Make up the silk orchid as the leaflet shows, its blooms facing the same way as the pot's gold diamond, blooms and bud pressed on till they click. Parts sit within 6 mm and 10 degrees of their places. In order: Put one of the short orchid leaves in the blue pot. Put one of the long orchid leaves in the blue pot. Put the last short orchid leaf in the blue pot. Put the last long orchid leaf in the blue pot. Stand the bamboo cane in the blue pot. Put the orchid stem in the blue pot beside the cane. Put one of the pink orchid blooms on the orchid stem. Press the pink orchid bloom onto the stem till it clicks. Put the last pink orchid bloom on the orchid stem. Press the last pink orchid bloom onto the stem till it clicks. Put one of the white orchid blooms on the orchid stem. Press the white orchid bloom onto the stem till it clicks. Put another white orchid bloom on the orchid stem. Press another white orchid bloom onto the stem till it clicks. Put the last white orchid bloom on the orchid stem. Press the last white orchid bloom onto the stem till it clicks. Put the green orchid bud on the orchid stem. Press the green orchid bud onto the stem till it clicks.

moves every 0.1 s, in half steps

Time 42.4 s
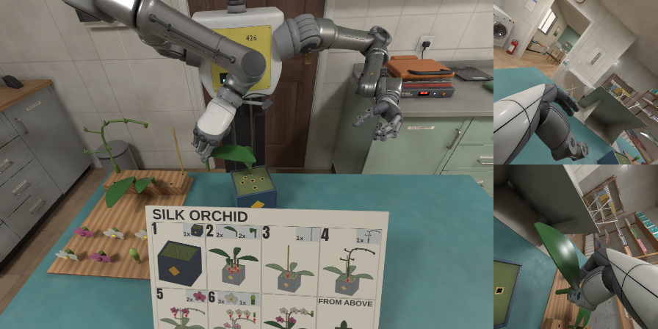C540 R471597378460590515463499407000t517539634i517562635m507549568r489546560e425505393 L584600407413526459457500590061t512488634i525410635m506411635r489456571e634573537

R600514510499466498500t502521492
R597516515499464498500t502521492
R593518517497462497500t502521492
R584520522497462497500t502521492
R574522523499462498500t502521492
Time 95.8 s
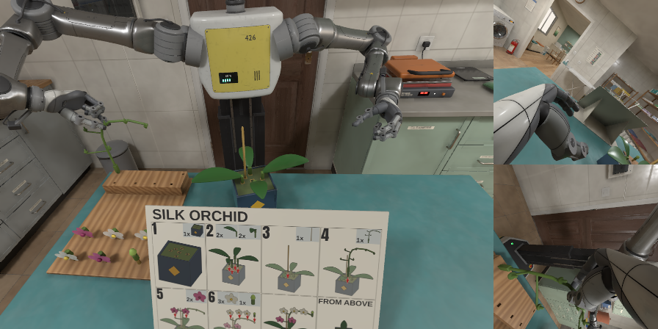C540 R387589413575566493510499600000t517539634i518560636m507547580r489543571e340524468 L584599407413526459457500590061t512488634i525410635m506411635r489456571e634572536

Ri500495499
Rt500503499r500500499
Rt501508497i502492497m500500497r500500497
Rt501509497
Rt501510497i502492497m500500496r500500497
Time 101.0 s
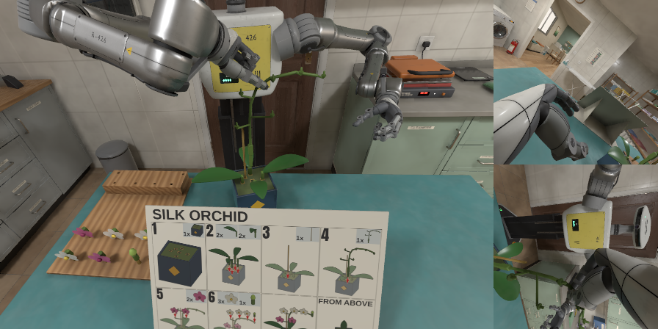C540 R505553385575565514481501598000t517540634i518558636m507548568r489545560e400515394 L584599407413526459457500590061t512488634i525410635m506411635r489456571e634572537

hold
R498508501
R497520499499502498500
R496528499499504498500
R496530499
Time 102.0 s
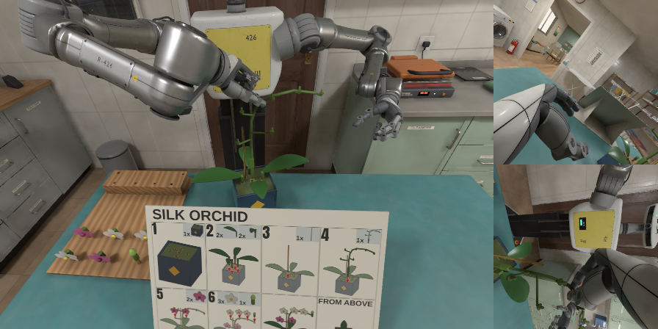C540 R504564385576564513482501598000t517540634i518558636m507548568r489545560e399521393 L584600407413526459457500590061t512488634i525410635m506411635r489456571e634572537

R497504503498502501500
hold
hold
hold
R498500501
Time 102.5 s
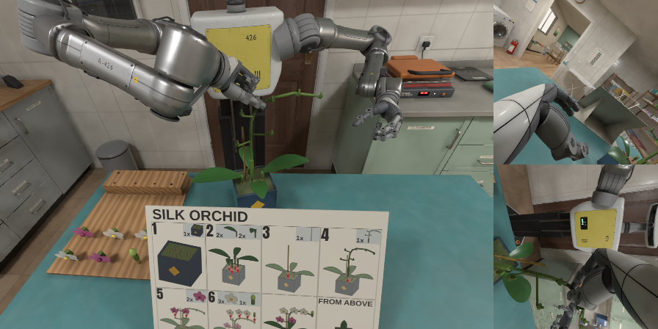C540 R504565385575565512483502599000t517540634i518558636m507548568r489545560e398521393 L584599407413526459457500590061t512488634i525410635m506411635r489456571e634572537

R500504500
R501508502
R499508503
R497508503e502502499
R497508503e502502499
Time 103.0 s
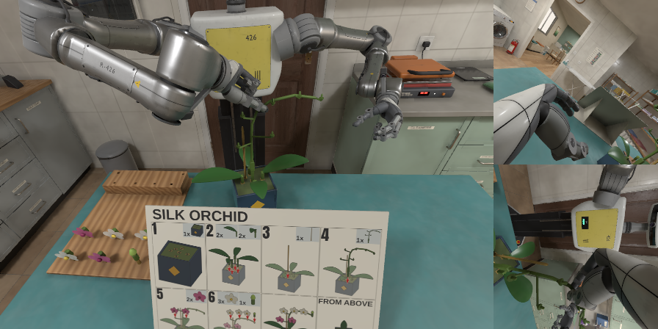C540 R505567384575565512483502599000t517541634i518557635m507548568r489545560e399522392 L584599407413526459457500590061t512488634i525410635m506411635r489456571e634572537

R497508503e503506497
R496508501e501504497
Rt500505498m500501500r500501500e500500500
Rt500504499i500496499
Rt500500501i499501501m500499512r500498511
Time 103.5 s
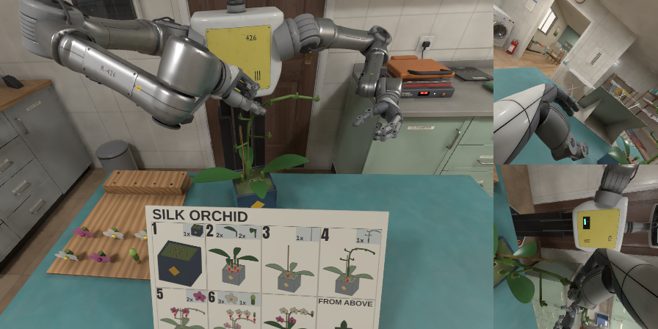C540 R504569384575565511483502599000t517543633i518555635m507549568r489546560e399522392 L584600407413526459457500590061t512488634i525410635m506411635r489456571e634572537

R499498503t500502501i500500501
R499498503
R499494503t500502499i500497499
R497488503t501507497i501492497m500500499r500500499
Rt501508497i501491497m500500496r500500497
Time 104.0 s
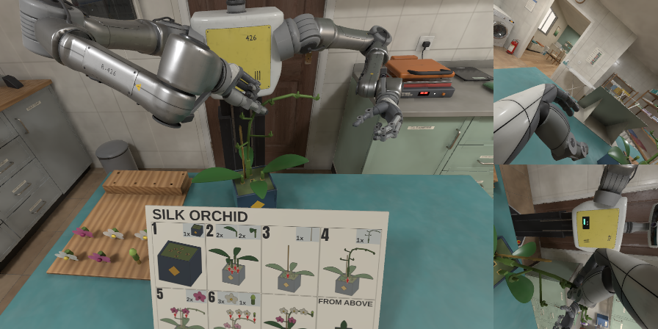C540 R505568384575565512483502599000t517542634i518555635m507547580r489544571e399521392 L584600407413526459457500590061t512488634i525410635m506411635r489456571e634572537

Rt501505499i501495499
Rm500500497r500500497
Rm500500497r500500497
Rt501507498i501495498r500501497
R499498503t501508498
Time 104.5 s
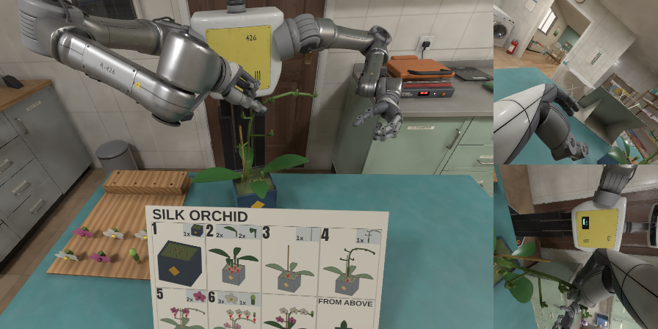C540 R505567384575565512483502599000t517541635i519554635m507547574r489544566e399521393 L584600407413526459457500590061t512488634i525410635m506411635r489456571e634572537

R501498502502502499500t501508498
R502498499
R502498499500502500500t501509498
R502498499499504498500t501510498i500496499
R504498499
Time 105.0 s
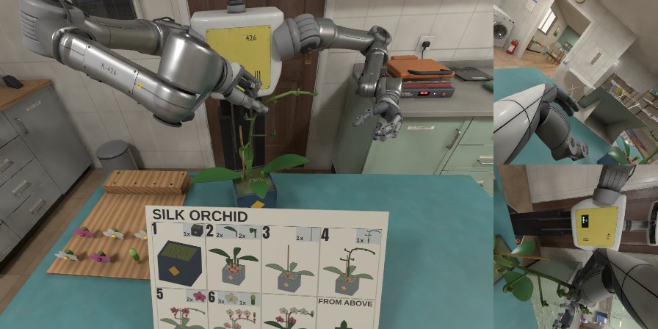C540 R506567384576564510485501599000t517541635i519553635m507547573r489545565e399522392 L584600407413526459457500590061t512488634i525410635m506411635r489456571e634572537

R506498498500504500500t501510497m500500499r500500499
R506498498500504500500t501509497i501494498
R506498498500504500500t501509497i501493498
R505498496500504500500t501509497m500500499
R504498499498504501500t501509497i501492497
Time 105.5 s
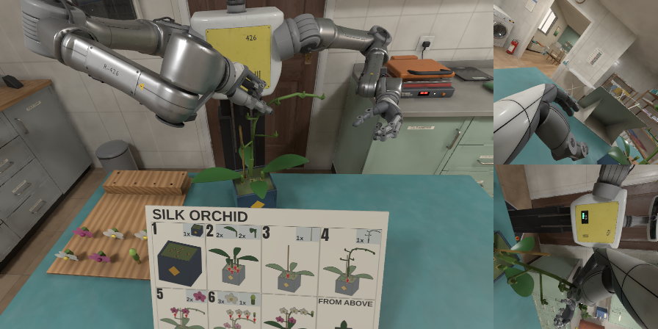C540 R508567382576564508489501599000t517543635i518555635m507547572r489545564e400522392 L584600407413526459457500590061t512488634i525410635m506411635r489456571e634572537

R502498499t501509497r500501499
R500498500499502498500m500500499
R500498500
Rt501509497r500500499
Rt501509497m500501499
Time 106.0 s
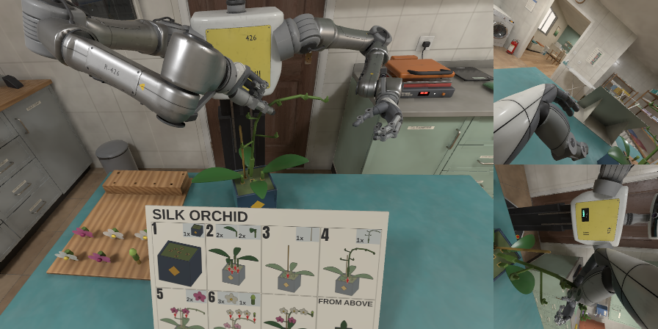C540 R509567382577564507490502599000t517543635i518555635m507547571r489546563e400522392 L584599407413526459457500590061t512488634i525410635m506411635r489456571e634572537

Rt501509497
Rt501510497i502491497
Rt501510497m500500499
Rt501510497r500501499
R498500501t501510497i501490496m500500499
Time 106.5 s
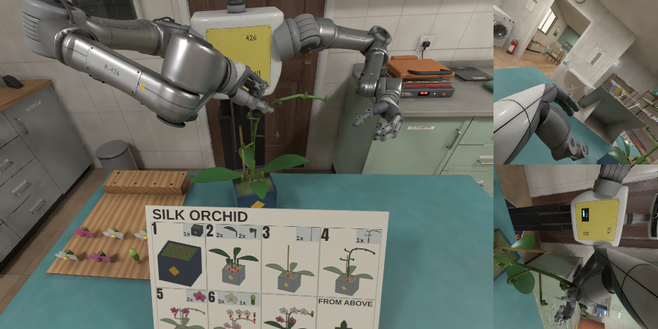C540 R509567382577564507490502599000t517543635i519555636m507548570r489546562e400522392 L584600407413526459457500590061t512488634i525410635m506411635r489456571e634572537

R498500501500502500500t501510497m500500499
R497500499t501510497i501490496r500500499
R499500498t501511497
R499502498500502500500t501511497m500500499
R499502498t501511497
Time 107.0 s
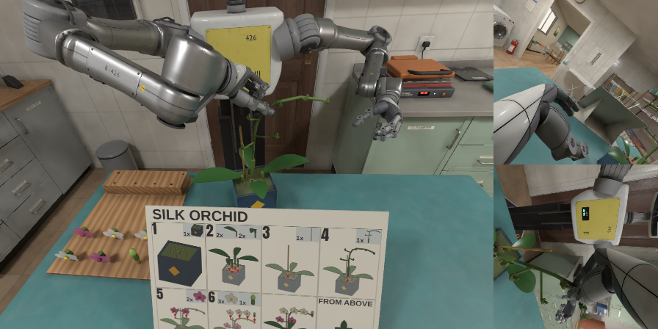C540 R509568381577564506491502600000t517544635i518555635m507548569r489546561e401522392 L584599407413526459457500590061t512488634i525410635m506411635r489456571e634572537

R499500496500502500500t501511496i502489496
R499500496t501510496
Rt501510496
R498500501500502500500t501510497
R498500501t501511497
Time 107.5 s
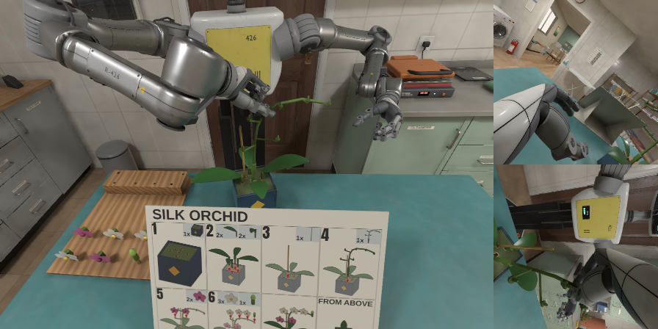C540 R510568380577564505493501600000t517544635i518555635m507548568r489546561e401523391 L584600407413526459457500590061t512488634i525410635m506411635r489456571e634572537

Rt501511497
Rt501511496
Rt501511496
Rt501510496
Rt501510497
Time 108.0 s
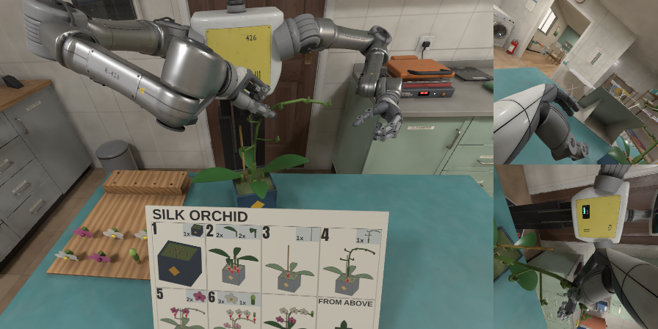C540 R510568379577564504493501600000t517544635i518555635m507548568r489546561e401523391 L584600407413526459457500590061t512488634i525410635m506411635r489456571e634572537

Rt501510497
R498498501t501511497
R497498499t501511496
R497498499t501511496
R497498499t501511496
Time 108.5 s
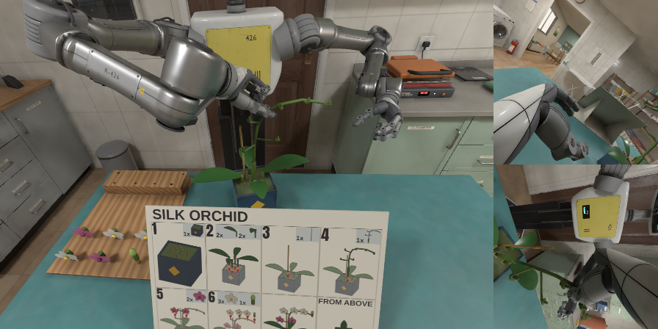C540 R510568379577564504493501600000t517544635i518555635m507548568r489546561e401523391 L584600407413526459457500590061t512488634i525410635m506411635r489456571e634572537

R499500498t501511497
R499500496t501511497
Rt501511497
R497498499t501511496
R497498499t501511496
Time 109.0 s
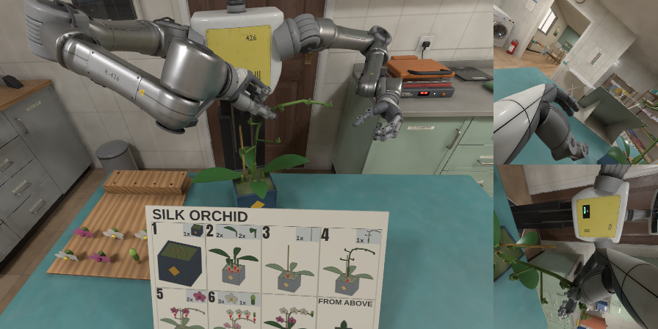C540 R510568378577564505493501600000t517544635i518555635m507548568r489546561e402523391 L584600407413526459457500590061t512488634i525410635m506411635r489456571e634572537

R497498499t501511496
Rt501510497
R498498501t501510497
Rt501511497
Rt501511496
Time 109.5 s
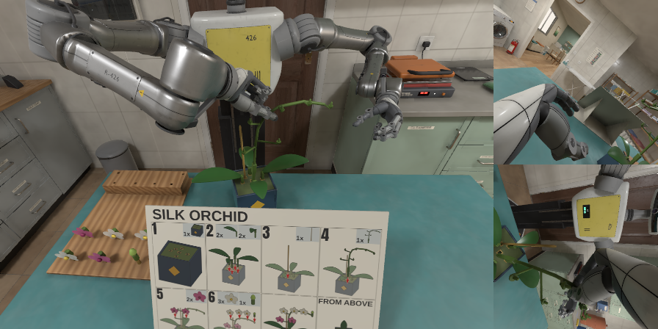C540 R510568377577564504493501600000t517544635i518555635m507548568r489546561e402523391 L584600407413526459457500590061t512488634i525410635m506411635r489456571e634572537

Rt501511496
Rt501511496
Rt501511497
Rt501511497
Rt501511497
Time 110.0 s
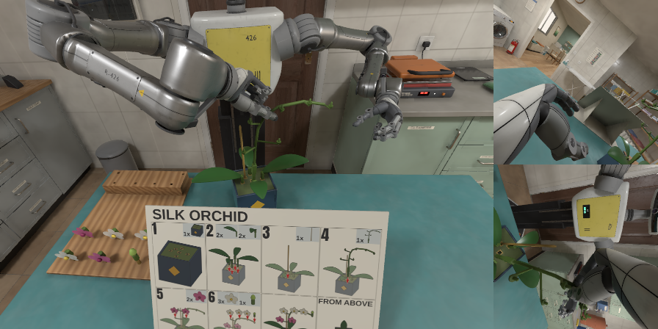C540 R510568377577564504493501600000t517544635i518555635m507548568r489546561e402523391 L584599407413526459457500590061t512488634i525410635m506411635r489456571e634572537

Rt501511496
Rt501511496
Rt501511496
Rt501510496
Rt501510497
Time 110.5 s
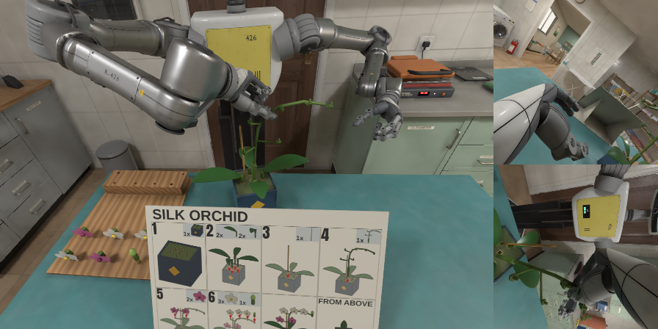C540 R510568377577564504493501600000t517544635i518555635m507548568r489546561e402523391 L584600407413526459457500590061t512488634i525410635m506411635r489456571e634572537

Rt501511497
Rt501511497
Rt501511496
Rt501511496
Rt501511496
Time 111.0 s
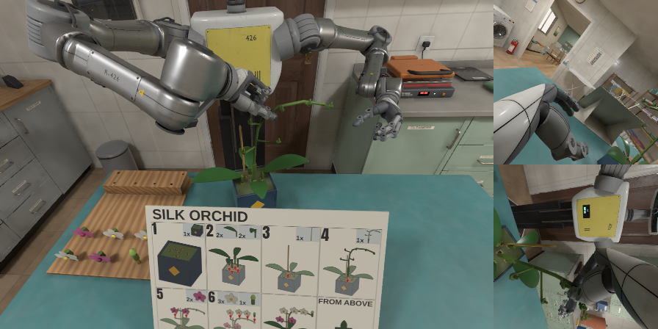C540 R510568377577564504493501600000t517544635i518555635m507548568r489546561e402523391 L584599407413526459457500590061t512488634i525410635m506411635r489456571e634572537

R497498505t501511497
Rt501511497
R495500506t501511497
Rt501511496
R497498505t501511496
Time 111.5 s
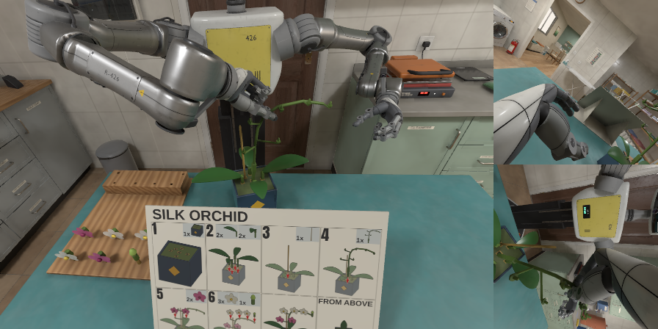C540 R510569378577564504493501600000t517544635i518555635m507548568r489546561e402523391 L584599407413526459457500590061t512488634i525410635m506411635r489456571e634572537

R497498505t501511496
R498498507t501511496
R496498508t501511496
R496498508t501511497
R496498508t501511497
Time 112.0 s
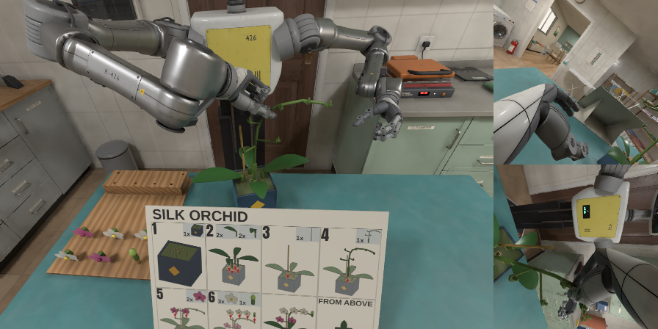C540 R510569379577564504493502600000t517544635i518555635m507548568r489546561e401523391 L584599407413526459457500590061t512488634i525410635m506411635r489456571e634572537

Rt501511497
R497500505t501511496
R497500505t501511496
R495498506t501511496
R495498506t501511496
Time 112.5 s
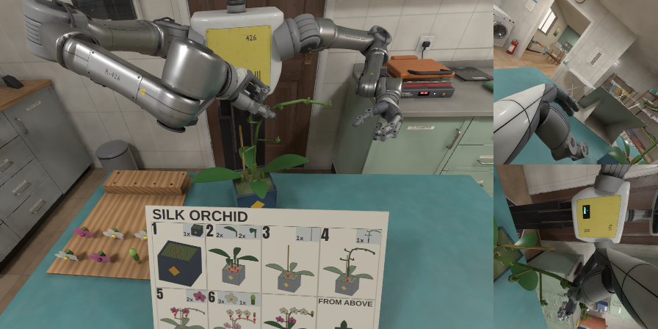C540 R510569380577564504493501600000t517544635i518555635m507548568r489546561e401523391 L584600407413526459457500590061t512488634i525410635m506411635r489456571e634572537

R497498505t501511496
R497498505t501511497
Rt501511497
Rt501511497
Rt501511496
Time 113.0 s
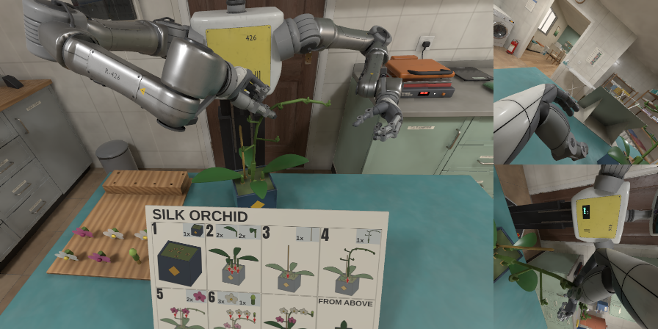C540 R510569380577564504493501600000t517544635i518555635m507548568r489546561e401523391 L584600407413526459457500590061t512488634i525410635m506411635r489456571e634572537

Rt501511496
Rt501511496
Rt501511496
Rt501511496
Rt501511497
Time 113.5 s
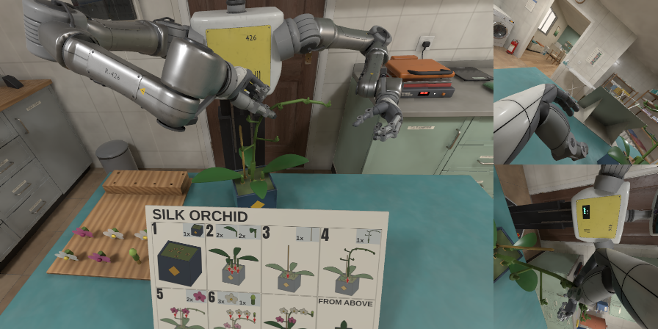C540 R509569380577564504493501600000t517544635i518555635m507548568r489546561e401523391 L584599407413526459457500590061t512488634i525410635m506411635r489456571e634572537

Rt501511497
Rt501511497
Rt501511496
Rt501511496
Rt501511496
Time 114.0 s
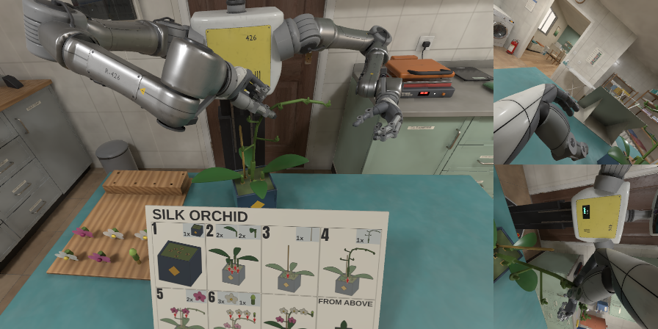C540 R509569380577564504493501600000t517544635i518555635m507548568r489546561e401523391 L584600407413526459457500590061t512488634i525410635m506411635r489456571e634572537

Rt501511496
Rt501511496
R497498503t501511497
Rt501511497
R495500504t501511497
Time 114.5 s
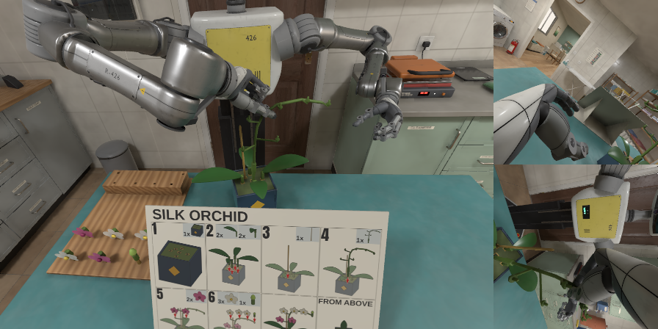C540 R509569380577564504493501600000t517544635i518555635m507548568r489546561e400523391 L584600407413526459457500590061t512488634i525410635m506411635r489456571e634572537

Rt501511496
Rt501511496
Rt501511496
R497500503t501511496
Rt501511496
